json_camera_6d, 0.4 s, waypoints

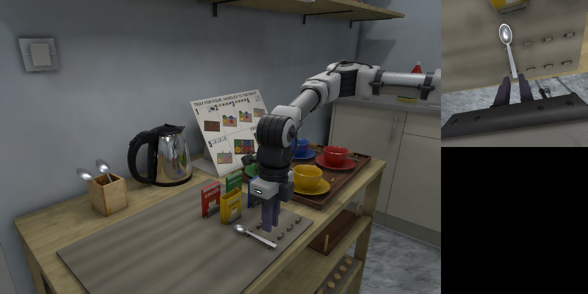R 116 177 659, 1 94 34, 66 -26 71, 18. Base. Camera 461, -1 -94 -34
{"arm": {"position": [0.116, 0.177, 0.659], "rotation": [-0.755, -0.212, 0.621, 0.656, -0.261, 0.708], "gripper": 0.018}, "base": [0.000, 0.000, 0.000]}

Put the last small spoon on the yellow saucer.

{"arm": {"position": [0.102, 0.212, 0.683], "rotation": [-0.746, -0.216, 0.631, 0.666, -0.258, 0.700], "gripper": 0.018}, "base": [0.000, 0.000, 0.000]}
